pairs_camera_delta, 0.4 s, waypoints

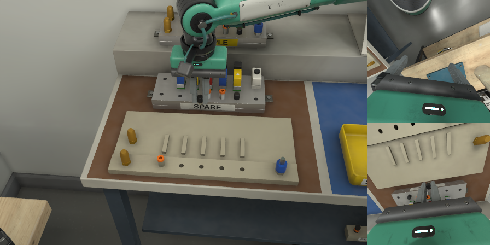R 36 -57 849, 5 70 71, -99 -4 12, 12. L -222 201 401, 5 70 72, -66 56 -50, 110. Base. Camera 636, -5 -69 -72

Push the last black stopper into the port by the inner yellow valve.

R: position x=-13 y=-28 z=+51 rotation rx=+0.5 ry=-0.2 rz=+0.2 grip=-12 | L: position x=+0 y=+0 z=+0 | base forward=+0 left=+0 turn_left=+0.0
